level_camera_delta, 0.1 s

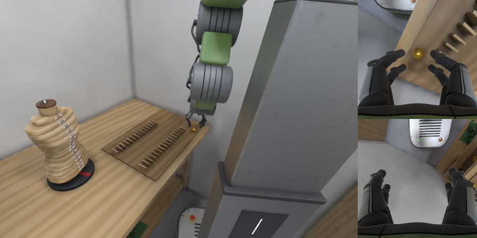R 457 437 696, 0 100 0, -100 0 5, 126, tips 18 -74 147, 18 74 147, -18 74 147, -18 -74 147. L 146 567 862, 0 100 -1, -100 0 1, 52, tips 19 34 147, 18 -34 147, -18 -34 146, -18 34 147. Base. Camera 637, 4 53 85, 100 -8 0

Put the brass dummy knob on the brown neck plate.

R500500500500500500500 L499501499500500500497t500497500i500503500m500502501r500497500
